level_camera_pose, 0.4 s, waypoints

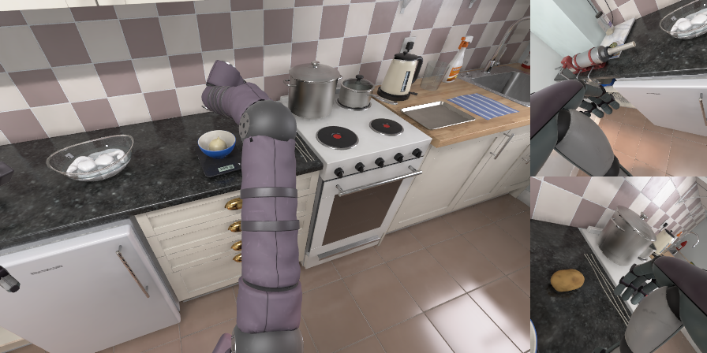R -46 482 863, 10 99 14, 57 -17 80, 76, tips 15 -4 139, 21 87 140, 4 88 140, -13 88 136, -28 91 121. L -429 370 204, 0 100 0, 90 0 -43, 114, tips 15 24 137, 21 -109 141, 4 -109 141, -13 -110 136, -28 -111 118. Camera 670, 0 67 74, 100 0 0
R489621466510599514557483580076t500500500i500500500m500500500r500500500l500500500 L393593301500600500590500457114t500500500i500500500m500500500r500500500l500500500

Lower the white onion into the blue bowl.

R493620466510599514558483580076l500499500
